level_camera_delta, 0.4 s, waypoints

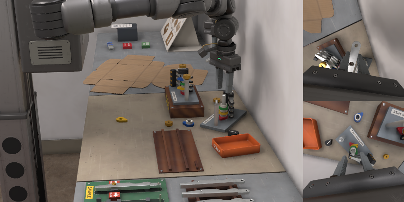R 237 599 1621, 0 100 0, -52 0 85, 40. L 247 543 1847, 0 100 0, 85 0 -53, 23. Base. Camera 730, -1 37 93, 100 2 0

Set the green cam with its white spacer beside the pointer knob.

R502565499500503500500 L500499500500500500490 B500500500
